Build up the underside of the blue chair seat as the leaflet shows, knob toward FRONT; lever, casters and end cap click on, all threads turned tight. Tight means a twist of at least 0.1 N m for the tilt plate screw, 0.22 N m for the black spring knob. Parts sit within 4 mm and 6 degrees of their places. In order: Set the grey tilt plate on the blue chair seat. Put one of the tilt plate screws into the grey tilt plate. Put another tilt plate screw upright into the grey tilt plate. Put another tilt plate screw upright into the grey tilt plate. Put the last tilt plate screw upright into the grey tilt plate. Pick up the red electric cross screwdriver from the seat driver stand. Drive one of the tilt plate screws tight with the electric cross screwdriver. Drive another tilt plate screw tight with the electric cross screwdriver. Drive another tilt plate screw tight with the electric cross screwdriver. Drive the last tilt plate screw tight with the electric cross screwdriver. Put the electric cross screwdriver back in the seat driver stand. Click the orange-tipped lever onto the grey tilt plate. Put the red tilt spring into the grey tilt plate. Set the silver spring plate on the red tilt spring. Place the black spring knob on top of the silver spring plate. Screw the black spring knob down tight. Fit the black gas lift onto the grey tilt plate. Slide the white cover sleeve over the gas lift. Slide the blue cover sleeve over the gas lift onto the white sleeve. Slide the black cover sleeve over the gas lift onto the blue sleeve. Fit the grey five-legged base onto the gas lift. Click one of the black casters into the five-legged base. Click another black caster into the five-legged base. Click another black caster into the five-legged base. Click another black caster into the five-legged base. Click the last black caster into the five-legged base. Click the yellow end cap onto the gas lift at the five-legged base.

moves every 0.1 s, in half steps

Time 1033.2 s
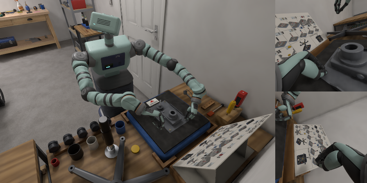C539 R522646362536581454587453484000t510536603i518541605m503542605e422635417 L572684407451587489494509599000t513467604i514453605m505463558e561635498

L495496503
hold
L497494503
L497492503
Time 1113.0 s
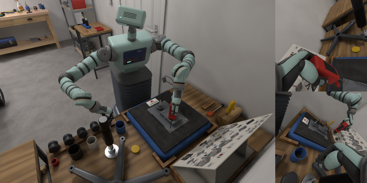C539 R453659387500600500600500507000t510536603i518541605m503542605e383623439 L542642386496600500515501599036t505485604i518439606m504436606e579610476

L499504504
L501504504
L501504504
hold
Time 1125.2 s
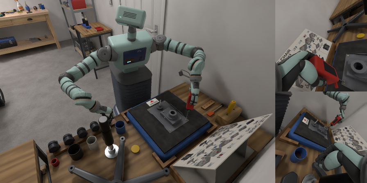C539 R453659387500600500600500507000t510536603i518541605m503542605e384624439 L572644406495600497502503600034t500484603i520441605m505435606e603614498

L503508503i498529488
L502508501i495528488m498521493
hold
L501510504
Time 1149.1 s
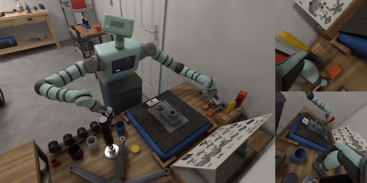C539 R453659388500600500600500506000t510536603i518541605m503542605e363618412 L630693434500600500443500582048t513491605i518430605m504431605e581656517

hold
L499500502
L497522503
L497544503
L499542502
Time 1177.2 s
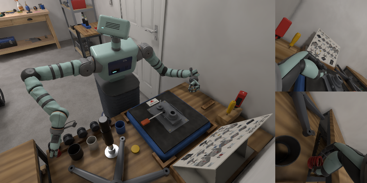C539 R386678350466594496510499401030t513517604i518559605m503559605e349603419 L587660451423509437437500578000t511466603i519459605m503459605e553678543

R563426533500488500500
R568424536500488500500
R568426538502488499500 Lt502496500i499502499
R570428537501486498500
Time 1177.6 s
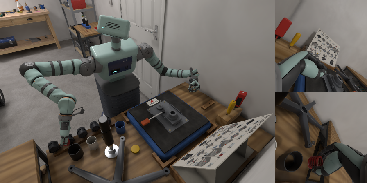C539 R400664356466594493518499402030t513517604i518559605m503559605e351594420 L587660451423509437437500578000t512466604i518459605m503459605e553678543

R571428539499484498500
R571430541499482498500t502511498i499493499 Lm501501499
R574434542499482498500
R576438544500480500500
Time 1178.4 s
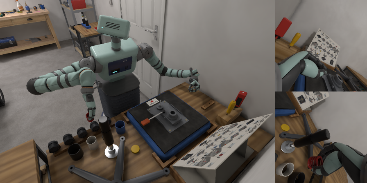C539 R436637377471594482548498412030t514517604i518559605m503559605e362609404 L587660451423509437437499578000t512466604i518458605m504459605e553678543

R585464554500474500500
R585472556499474498500
R588476557499476498500
R588482557502476499500e599496459
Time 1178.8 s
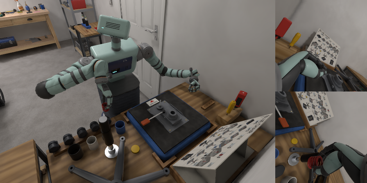C539 R453632387474594477562498422030t514517604i518559605m503559605e380607394 L587660451423509437437499578000t512465604i518458605m504459605e553678543

R588488557502474499500e601502467
R588496557499474498500e599502475
R586502558499476498500e601506483 L499496502
R586506558502476499500e603516489 L499496502
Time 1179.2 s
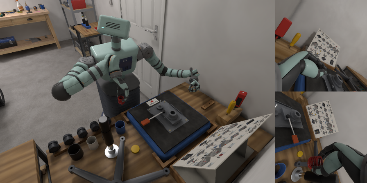C539 R473631400479594472576498435030t514517604i518559605m503559605e403606388 L587660451423509437437499578000t512465604i518458605m504459605e553678543

R587512555502474499500t499511498e600526496
R587516553501474498500e599538504
R585522554501476498500e596548511
R585526554500476500500e592558519 Lt501497499i499503499
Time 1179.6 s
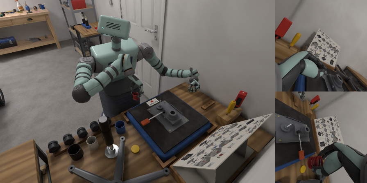C539 R495636414484594469588499453030t513517604i518559605m503559605e426612389 L587660451423509437437499578000t512465604i518458605m504459605e553678543

R582530552500476500500e586568527
R582534550501476498500e578578535
R581540547501476498500e571586541 Li500502499
R578544545501476498500e563588549
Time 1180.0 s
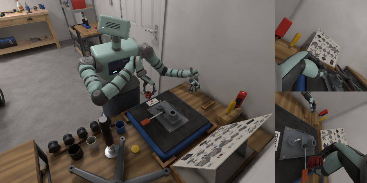C539 R512643423488593466595500467030t513517604i518559605m503559605e444625397 L587660451423509437437499578000t512465604i518458605m504459605e553678543

R578548545501478498500e556584553
R576550544501478498500e547566552
R571550541502478499500e535532538
R556538530501482498500e523512525
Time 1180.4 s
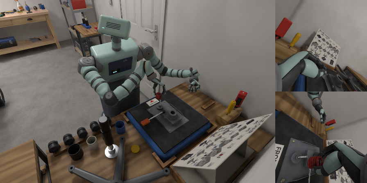C539 R531655434494594465599501485030t513517604i518559605m503559605e455637407 L587660451423509437437500578000t512465604i518458605m504459605e553678543

R536524519501488498500
R516512506
hold
hold
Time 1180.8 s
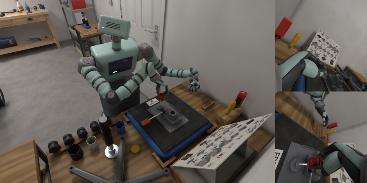C539 R535658436496594466599501489030t513517604i518559605m503559605e458638410 L587660451423509437437499578000t512465604i518458605m504459605e553678543

R496496501499500498500
hold
R496498499
R493504498
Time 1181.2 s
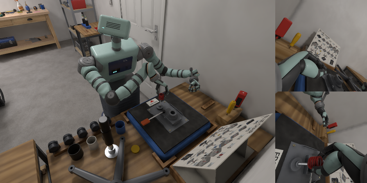C539 R535658436496594466599500489030t513517604i518559605m503559605e457638410 L587660451423509437437499578000t512465604i518458605m504459605e553678543

R491514496
R491528496501500502500
R496538499
R498540501
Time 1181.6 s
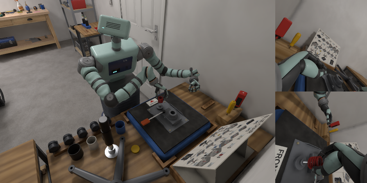C539 R534666435495594466599501489030t513517604i518559605m503559605e455642410 L587660451423509437437499578000t512465604i518458605m504459605e553678543

R497538503
R497530503t502511498
R496524501
R498516501
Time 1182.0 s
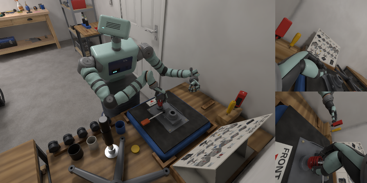C539 R533673435495594466599501489030t514517604i518559605m503559605e453646410 L587660451423509437437499578000t512465604i518458605m504459605e553678543

R498512501
R499510502
R498506501
hold
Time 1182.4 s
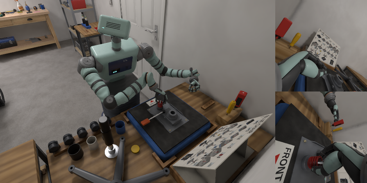C539 R534675435495594466599501489030t514517604i518559605m503559605e453648411 L587660451423509437437499578000t512465604i518458605m504459605e553678543

R496498501
hold
Rt500511498m500498500
Li499503500
hold
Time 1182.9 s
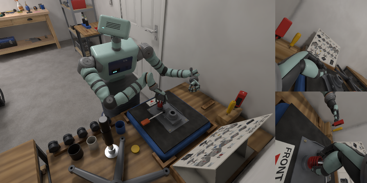C539 R533676435495594466599501489030t514517604i518559606m503560605e453648411 L587660451423509437437499578000t512465604i518458605m504459605e553678543

hold
R496496499
hold
hold
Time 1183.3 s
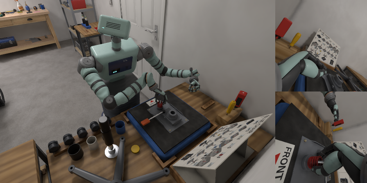C539 R533676435495594466599501489030t514517604i518559606m503560605e452648411 L587660451423509437437499578000t512465604i518458605m504459605e553678543

hold
Rt500505499i500496499m500498499
Rt501500500i500499500m500499500 Li500502499
Rt500499500i500501500m500501500 Lt501498499
Rt500499500i500502500m500502500
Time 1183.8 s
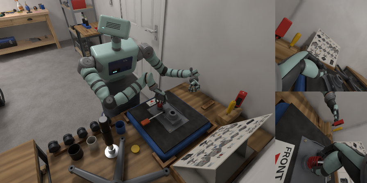C539 R533676435495594466599501489032t514515605i518560606m503560605e452648411 L587660451423509437437499578000t512465604i518458605m504459605e553678543

Rt500498500i500503500m500503500
Rt500497500i500503500m500503500
Rt499493500i500509500m500509500
hold
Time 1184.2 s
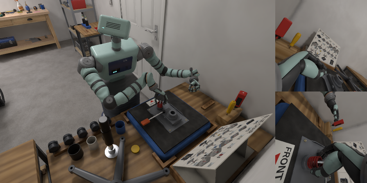C539 R533676435495594466599501489044t513511605i518567606m503567606e452648411 L587660451423509437437499578000t512466604i518458605m504459605e553678543

hold
hold
hold
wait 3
R498488501t500497500i500503500m500503500
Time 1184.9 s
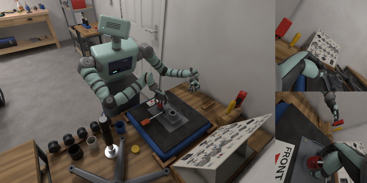C539 R533675435495594466599501489050t513508605i518570606m503571605e452648411 L587660451423509437437499578000t512466604i518458605m504459605e553678543

R498478501
R494458500
R487442497
R465444485502504499500 Lt501497500i499503499
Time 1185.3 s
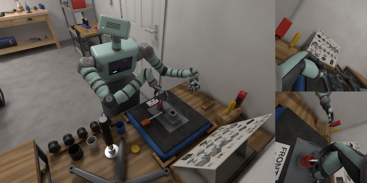C539 R531666434496594466599501489055t513505605i518573606m503573605e453644409 L587660451423509437437500578000t512466604i518458605m504459605e553678543

R440456469502506501500
R423466459503508503500
R413472453505510505500 Li500503499
R408474452505510505500 Lt501497499i500502499
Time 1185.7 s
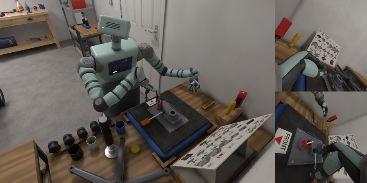C539 R514659425492595470598503483055t513505605i518573606m503573605e442642400 L587660451423509437437499578000t512466604i518458605m504459605e553678543

R408474452503510505500
R408474452504510507500 Li500502499
R408476452506510507500
R408478452505512505500e407482479
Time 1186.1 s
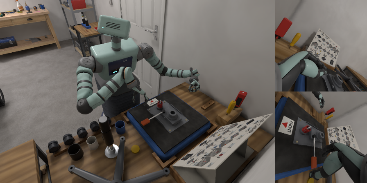C539 R495654414487596474597507476055t513505605i518573606m503573605e423636392 L587660451423509437437499578000t512465604i518458605m504459605e553678543

R408482452505514505500e403486487
R406484451503514505500e399484494
R406486451503514505500e395486501
R406488451505514505500e395486510
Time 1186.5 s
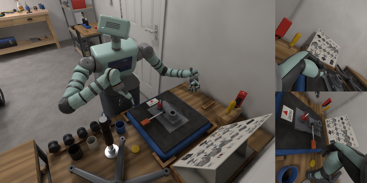C539 R474651403482596478594510467055t513505605i518573606m503573605e400632390 L587660451423509437437500578000t512465604i518458605m504459605e553678543

R406488451505514505500e393486518
R407490448503514503500e396488528
R407494448503516503500e400488537
R407498448503518503500e408488543
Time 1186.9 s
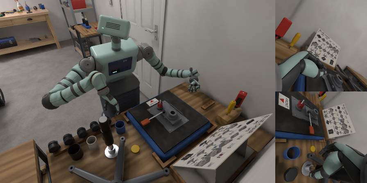C539 R457650393479596483590513458055t513505605i518573606m503573605e377629396 L587660451423509437437499578000t512465604i518458605m504459605e553678543

R411498447501518504500e416488548
R413502445503520503500e426492549
R414506440502522501500e438498548
R417512438501522502500e449508543
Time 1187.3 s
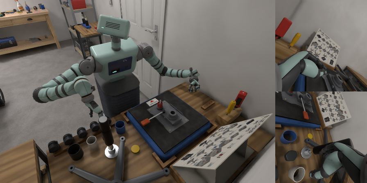C539 R435651379475596489582515444055t513505605i518573606m503573605e359628407 L587660451423509437437500578000t512465604i518458605m504459605e553678543

R420516435501524502500e462514537
R425520431500528500500e477522529
R431526428499528498500e489528520
R440532425498530499500e499538511
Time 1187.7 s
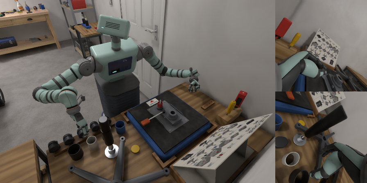C539 R421655365475597495571515431055t513505605i518573606m503573605e353632414 L587660451423509437437500578000t512465604i518458605m504459605e553678543

R448536421497532497500
R459542416497532495500
R467548416496532493500
R475550416495532491500
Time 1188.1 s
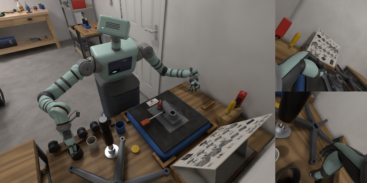C539 R412665346479598499553511416055t513505605i518573606m503573605e356640414 L587660451423509437437499578000t512465604i518458605m504459605e553678543

R483552415495532491500
R488556416495532491500
R492558417493530489500
R493560419492528488500
